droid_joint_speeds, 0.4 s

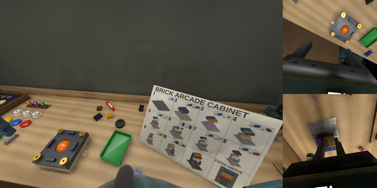R joints 95 89 -111 59 -81 76 -104, 320 -704 898, 1 0 -100, -96 28 -1, 30. L joints 150 88 -125 119 105 -110 33, 321 399 1102, 1 -1 -100, 0 -100 1, 110. Torso joints 406. Base. Camera 116 -12 1349, 80 -11 -59, -14 -99 0

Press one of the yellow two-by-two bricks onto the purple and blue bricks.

[-0.10, -0.06, -0.06, -0.09, 0.12, -0.11, -0.05, 0.81, 0.00, -0.03, 0.00, 0.00, 0.01, 0.01, 0.02, 0.00, -0.001, 0.000, 0.000, 0.000]
